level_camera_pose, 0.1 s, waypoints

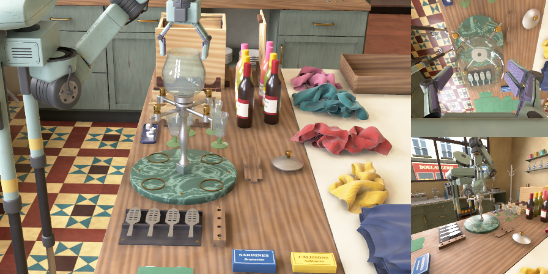R -51 475 1580, 0 100 0, 98 0 -19, 104. Base. Camera 858, 1 42 91, 100 -2 0
R487619645500600500598500481104 B500500500

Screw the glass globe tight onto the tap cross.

R487619645500600500599500517104 B500501500
